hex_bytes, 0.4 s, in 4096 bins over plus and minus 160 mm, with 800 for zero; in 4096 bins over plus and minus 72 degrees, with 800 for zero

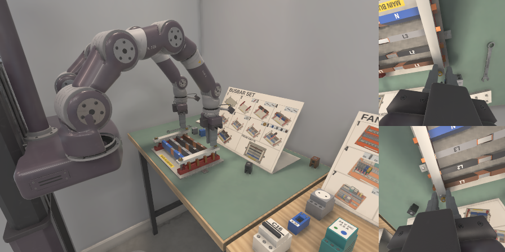R 72 400 785, 0 100 0, -43 0 90, 21. L -58 400 1000, 0 100 0, -17 0 98, 21. Base. Camera 1361, -2 38 92, 100 6 0

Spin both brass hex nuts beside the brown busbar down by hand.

75B7FB8257FF7F97FEC7375F7F28218018017ECC70800800800
